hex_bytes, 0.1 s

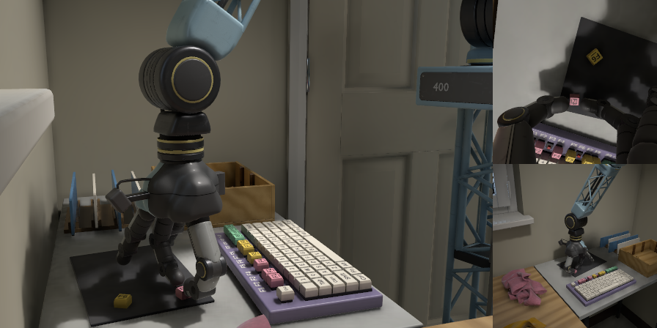R -85 289 644, 0 100 0, -61 0 79, 17, tips 0 -22 158, 30 125 157, 0 19 160, -30 125 157. Base. Camera 306, 0 18 98, 100 0 0

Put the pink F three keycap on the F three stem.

801805806800800800E30800800800800800800800800800800800800800800800
